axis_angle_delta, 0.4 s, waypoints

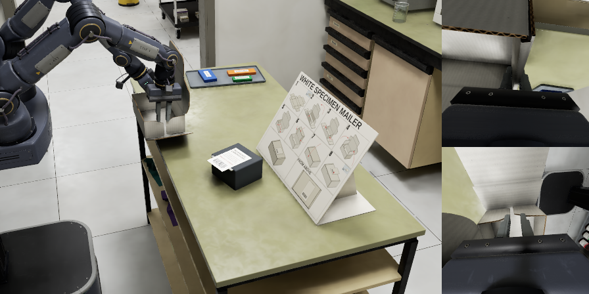R 552 -128 896, -11 0 -99, -99 -3 11, 21. L 584 91 868, 53 -1 -85, -3 100 -2, 14. Base. Camera 287 -1653 1740, 25 81 -53, 95 -30 0

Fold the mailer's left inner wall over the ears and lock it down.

right position: 0.0 -0.2 -0.9; rotation: -0.05 -0.75 -0.66 0.2; gripper: 2.3
left position: 0.0 0.2 -0.5; rotation: 0.99 0.11 0.08 1.6; gripper: 0.0
base: 0.0 0.0 0.0
